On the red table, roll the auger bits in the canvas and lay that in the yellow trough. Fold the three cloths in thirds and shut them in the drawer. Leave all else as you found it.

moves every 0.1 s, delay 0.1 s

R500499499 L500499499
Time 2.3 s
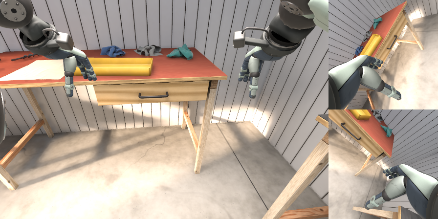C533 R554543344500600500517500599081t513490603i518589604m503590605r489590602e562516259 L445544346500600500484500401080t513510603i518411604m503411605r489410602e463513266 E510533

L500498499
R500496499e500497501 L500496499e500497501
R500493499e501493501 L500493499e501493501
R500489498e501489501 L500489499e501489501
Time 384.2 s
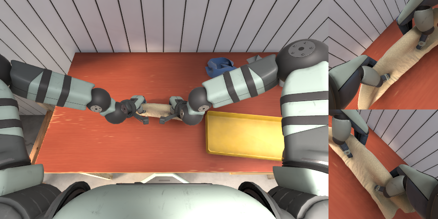C562 R507653329479598501490497599000t514529604i516542605m504538603r490543600e571562309 L478653330521598502484505401000t514465602i515453605m504457604r490455600e411560302 E500562

hold
Ri499481491
hold
hold
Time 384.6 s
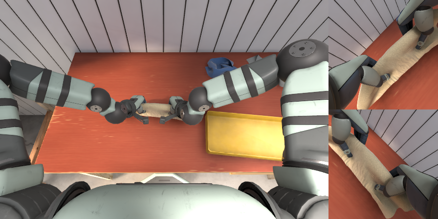C562 R507653329479598501490497599000t515530604i517544606m504539604r490542600e571562309 L478653330521598501484505401000t514465602i515453605m504457603r490455600e411560302 E500562

hold
R500494498499500500500 L501496499499500500500
R500490497 L501492498e499496499
R500486496498500500500 L501487497498500500500e499492498
R500484495497500500500 L500485496497500500500
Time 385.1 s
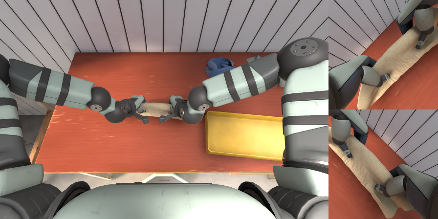C562 R507651329480598500490498600000t515530604i517544606m504539604r490542600e571560309 L478652330521598500484504401000t514465602i515453605m504457603r490455600e410558301 E500562

R500482495497499501500 L500484496496500500500
R501482494497499501500 L500484496496500501500
R501483493496499500500 L501484494496500501500
R501484491496500500500 L501485493496500500500
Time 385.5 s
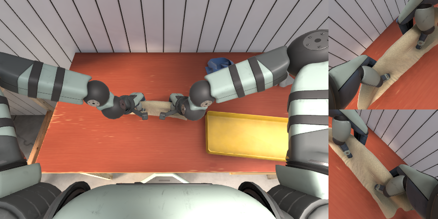C562 R508645327479598495490503599000t515530604i517544606m504539604r490542600e572554307 L478645328521598495484498401000t514465602i515453605m504457603r490455600e411552300 E500562

R500486488496500500500 L500487491496500500500
R500488486496499500500 L500488489496501500500
R500489485496499500500 L500489487495501501500
R501490485496499500500 L500490487495500500500
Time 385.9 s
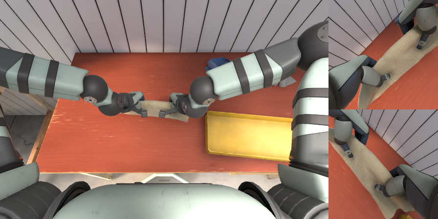C562 R508640322479597489490509599000t515530604i517544606m504539604r490542600e572549306 L478640324521597489484493402000t514465602i515453605m504457603r490455600e411547298 E500562

R501491485496499500500e503497498 L500491486496500500500
R501491484496499500500e503497498 L500492486496500500500
R500492485496500501500e502494497 L500492488496500501500
R500492487497500500500e501493497 L499493489496500501500
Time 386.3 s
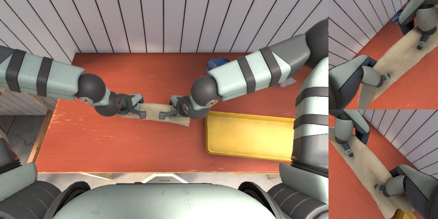C562 R507637317479596484490515598000t516530604i517544606m504538604r490542600e572547305 L478637319521596483484487402000t514465602i515453605m504457603r490455600e411543297 E500562

R501494490497499500500e502496497 L500494491497500500500
R501495492e503498498 L500495493498500500500
R501497495 L500497496
L500499498499500500500
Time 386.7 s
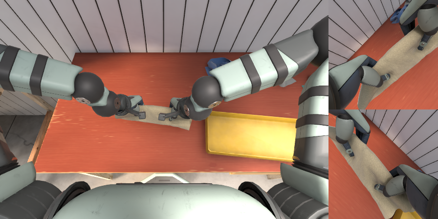C562 R507635313479596480490518598000t516530604i517544606m504538604r490542600e572545304 L478635316520596480484483403000t514465602i515453605m504457603r490455600e411541296 E500562

hold
hold
hold
hold
B499495500
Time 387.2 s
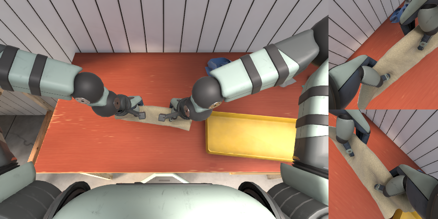C562 R507635313479596480490518598000t516530604i517544606m504538604r490542600e572545304 L478635316521596479484482403000t514465602i515453605m504457604r490455600e411541296 E500562

B498487500
R502498498 B497477500
R505498498 B496468500
B494459500
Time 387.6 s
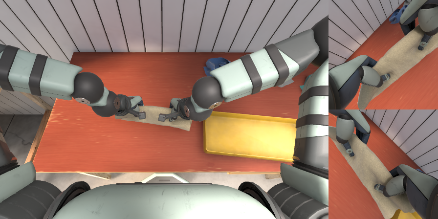C562 R508634313480596480491518598000t516530604i517544606m504538604r490542600e576545304 L479635315521596479484482403000t514465602i515453605m504457604r490455600e415541296 E500562

B493451500
B492444500
B492440500
B491436501
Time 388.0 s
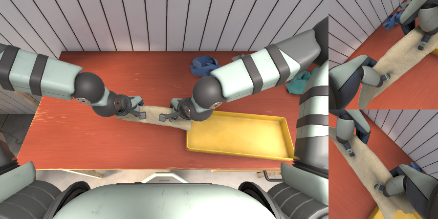C562 R508634313479596480491518598000t516530604i517544606m504538604r490542600e576545304 L478635315521596479484482403000t514465602i515453605m504457603r490455600e415541295 E500562

L500499500 B491432501
B491430500
B491430500
B490432500
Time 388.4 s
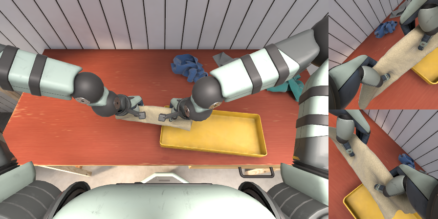C562 R508634313479596480491518598000t516530604i517544606m504538604r490542600e576545304 L478635316521596479484482403000t514465602i515453605m504457604r490455600e415541295 E500562

B490434500
B491438500
B493443500
B493450501
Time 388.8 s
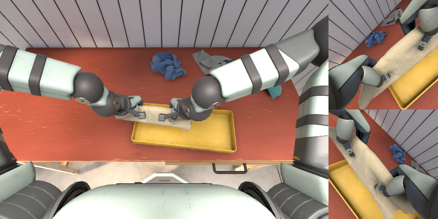C562 R507634313479596480490518598000t516530604i517544606m504538604r490542600e574545304 L478635316520596479484482403000t514465602i515453605m504457603r490455600e414541296 E500562

B494458500
B495465500
B497474500
B498484500
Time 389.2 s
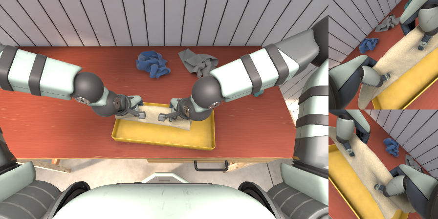C562 R507634313479596480490518598000t516530604i517544606m504538604r490542600e572545304 L477635316520596479484482403000t514465602i515453605m504457604r490455600e411541296 E500562

hold
hold
hold
L499499499 B500499500
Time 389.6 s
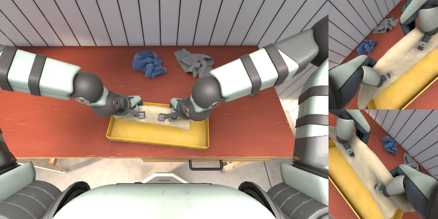C562 R507634313479596480490518598000t516530604i517544606m504538604r490542600e571545304 L478635316520596479484482403000t514465602i515453605m504457604r490455600e411541296 E500562

hold
hold
hold
hold
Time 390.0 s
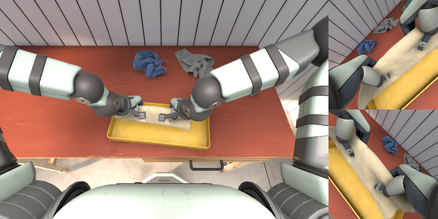C562 R507634313479596480490518598000t516530604i517544606m504538604r490542600e572545304 L478635316520596479484482403000t514465602i515453605m504457604r490455600e411541296 E500562

hold
hold
hold
hold
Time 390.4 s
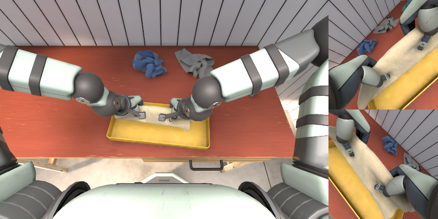C562 R508634313479596480490518598000t516530604i517544606m504538604r490542600e572545304 L478635316521596479484482403000t514465602i515453605m504457603r490455600e412541296 E500562

R502500497 L502501497
R503503495 L503504496
R504506494499500500500 L504506494499500500500
R505508493 L505508494
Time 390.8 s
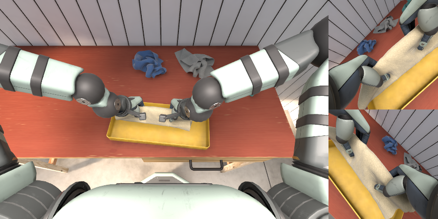C562 R508636312479596480491518598000t516530604i517544606m504538604r490542600e572546305 L479636315521596479484482403000t514465602i515453605m504457604r490455600e413542297 E500562

R506508493499499500500 L505509493499500500500
R506508493 L505509493499500500500
R506508493 L505509493
R506509492499499500500 L505509494499500500500
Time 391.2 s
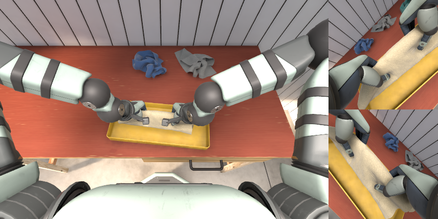C562 R510640310479595478491520598000t516530604i517544606m504538604r490542600e573549305 L481640312521595478484481403000t514465602i515453605m504457603r490455600e416544300 E500562

R505509493 L505509494
R505509494 L504509494499500500500
R505510494499500500500 L504510494498500500500
R504510494 L503510495
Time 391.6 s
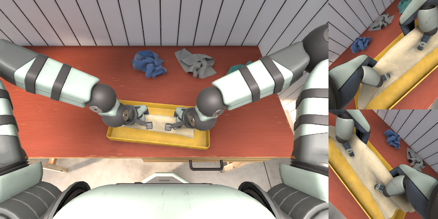C562 R512644308480595477490521597000t516530604i517544606m504538604r490542600e574552306 L483644310521595477484480403000t514465602i515453605m504457603r490455600e419548303 E500562

R503510496498499500500 L502511496498500500500
R502511497498499500500 L502511497498500500500
R502510498498499501500 L501510499497500500500
R501509498498499501500 L500509499
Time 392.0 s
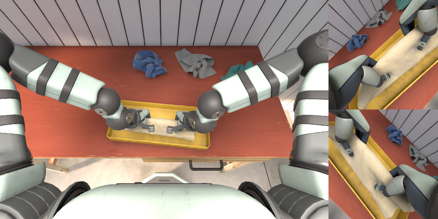C562 R513649306480594474490524597000t516530604i517544606m504538604r490542600e576557307 L484649309521594474484477404000t514465602i515453605m504457603r490455600e421551305 E500562

R500506499498499500500 L500507500498500500500
R500505498 L500505499
hold
R500499499500500500500
